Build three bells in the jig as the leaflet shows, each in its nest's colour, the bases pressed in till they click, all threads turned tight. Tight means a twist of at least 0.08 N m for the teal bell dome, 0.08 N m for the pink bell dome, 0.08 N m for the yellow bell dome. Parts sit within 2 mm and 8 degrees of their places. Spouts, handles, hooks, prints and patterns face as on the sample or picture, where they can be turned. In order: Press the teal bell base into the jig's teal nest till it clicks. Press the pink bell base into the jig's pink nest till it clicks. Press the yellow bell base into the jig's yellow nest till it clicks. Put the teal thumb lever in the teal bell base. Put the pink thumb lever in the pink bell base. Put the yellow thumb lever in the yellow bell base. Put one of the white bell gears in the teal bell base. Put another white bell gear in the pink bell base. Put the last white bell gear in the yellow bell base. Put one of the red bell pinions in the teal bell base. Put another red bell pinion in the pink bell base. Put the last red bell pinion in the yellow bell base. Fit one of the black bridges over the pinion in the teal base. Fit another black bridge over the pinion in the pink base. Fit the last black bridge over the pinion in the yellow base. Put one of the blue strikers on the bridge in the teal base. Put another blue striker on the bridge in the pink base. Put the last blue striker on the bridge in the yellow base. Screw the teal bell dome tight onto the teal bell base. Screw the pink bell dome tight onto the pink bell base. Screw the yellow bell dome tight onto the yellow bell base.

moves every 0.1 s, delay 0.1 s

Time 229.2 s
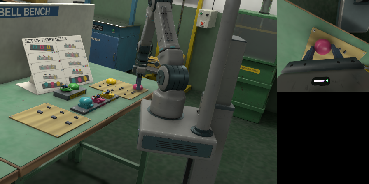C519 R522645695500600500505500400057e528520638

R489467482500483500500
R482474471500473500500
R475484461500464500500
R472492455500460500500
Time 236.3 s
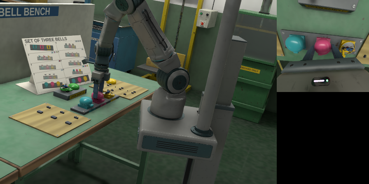C519 R471641622499600500527501596057e493519565

hold
hold
R500500500500493500500
R500500500500482500500
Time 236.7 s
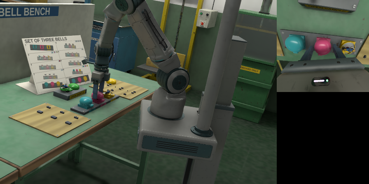C519 R471641622499600500526500597067e493519565

R500500500500468500500
R500499500500454500500
R500499500500444500500e509490519
R499500500500441500500
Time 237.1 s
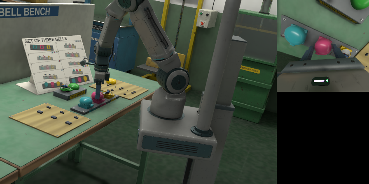C519 R471641622499600500485500599066e496516570

R499500500500440500500
R500500500500440500500
R501499501500440500500
R500500500500441500500
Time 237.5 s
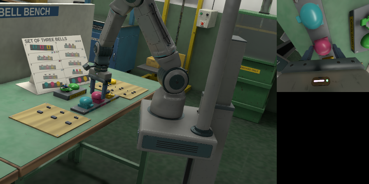C519 R471641622499600500417499555066e500512578

R499500500500441500500
R500500500500441500500
R500499500500441499500
R501500500500441499500
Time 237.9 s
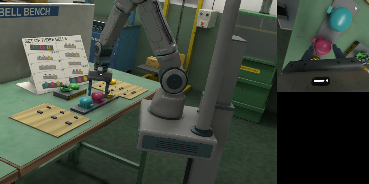C519 R471641622499600500403499476066e504510586

R500500500500440500500
R500500500500440500500
R500499500500441500500
R500500500500441500500
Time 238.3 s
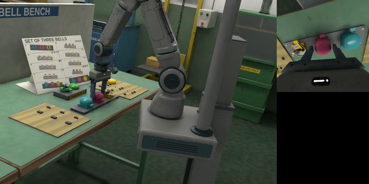C519 R471641623499600500453500412066e508508592

R500500500500441500500e506500511
R500500500500441500500
R500500500500441500500
R500500501500441500500
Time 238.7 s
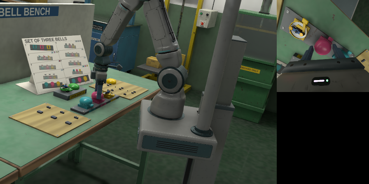C519 R471641622499600500533500406066e511508597

R500500500500440500500
R500500499500440500500
R500500500500441500500
R500500501500441500500
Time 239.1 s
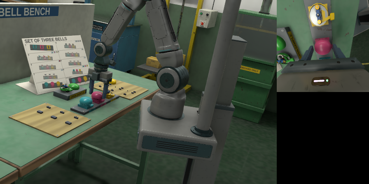C519 R471641623500600500592501461066e514508602

R500500500500441500500
R500499500500441500500
R500499500500447500500
R500500500500457500500
